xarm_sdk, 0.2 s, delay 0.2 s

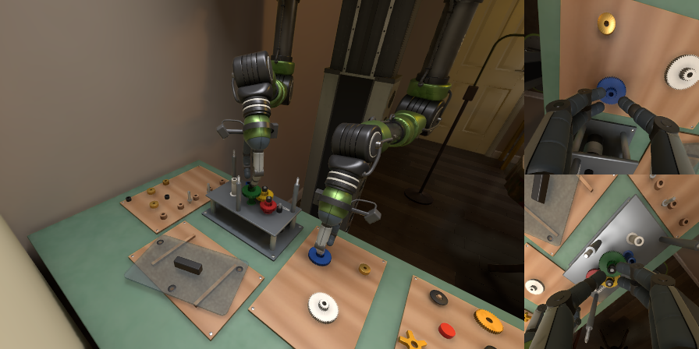R 465 -28 148, 1 -2 -100, -64 -77 1, 14, tips 0 -16 146, 12 15 147, -12 15 146. L 454 172 49, -1 -1 -100, 99 13 -1, 17, tips 0 18 145, 12 -17 146, -12 -17 146. Base. Camera 853 271 459, -69 -49 -53, -61 79 6
right.set_servo_cartesian([465.4, -28.2, 147.6, 179.4, -1.3, -39.9])
right.set_gripper_position(95)
right.move_thumb(0.0, -16.4, 145.9)
right.move_index(11.5, 14.8, 146.7)
right.move_middle(-11.5, 14.9, 146.4)
left.set_servo_cartesian([454.3, 172.3, 48.8, -179.6, 0.3, 97.7])
left.set_gripper_position(117)
left.move_thumb(0.0, 17.8, 145.3)
left.move_index(11.5, -16.6, 146.4)
left.move_middle(-11.5, -16.8, 146.3)
base.move(0.0, 0.0, 0.0)

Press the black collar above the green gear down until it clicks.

right.set_servo_cartesian([462.3, -27.6, 148.3, 179.9, -0.3, -39.9])
right.set_gripper_position(79)
right.move_thumb(0.0, -13.4, 145.9)
right.move_index(11.5, 12.4, 146.6)
right.move_middle(-11.5, 12.5, 146.4)
left.set_servo_cartesian([454.4, 172.2, 48.8, -179.6, 0.3, 97.7])
left.set_gripper_position(119)
left.move_thumb(0.0, 17.0, 145.2)
left.move_index(11.5, -16.9, 146.5)
left.move_middle(-11.5, -16.3, 146.4)
